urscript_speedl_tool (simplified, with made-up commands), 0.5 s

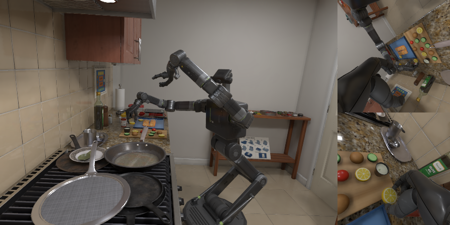R -267 441 1556, 0 100 0, -74 0 -67, 26, tips 15 18 124, 15 73 125, 7 44 65, -10 41 59, -21 40 53. L -62 92 1269, -85 40 34, -52 -49 -70, 66, tips 15 -6 124, 24 -88 125, 6 -87 126, -10 -40 66, -22 -39 60. Base. Camera 1417, 1 22 98, 100 -6 0

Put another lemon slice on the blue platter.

right: speedl(in_tool([-0.139, -0.185, -0.002, -0.01, 0.00, -0.25]), a=5)
right: rq_move(229)
right: set_thumb([0.001, 0.013, -0.001])
right: set_index([0.002, -0.008, 0.000])
right: set_middle([0.000, -0.002, -0.003])
right: set_ring([-0.002, 0.000, -0.002])
right: set_little([-0.001, 0.001, -0.002])
left: speedl(in_tool([-0.002, -0.001, 0.001, 0.00, 0.00, 0.00]), a=5)
left: rq_move(78)
left: set_thumb([0.000, 0.000, 0.000])
left: set_index([0.000, 0.000, 0.000])
left: set_middle([0.000, 0.000, 0.000])
left: set_ring([0.000, 0.000, 0.000])
left: set_little([0.000, 0.000, 0.000])
set_base([0.000, 0.000, 0.000])
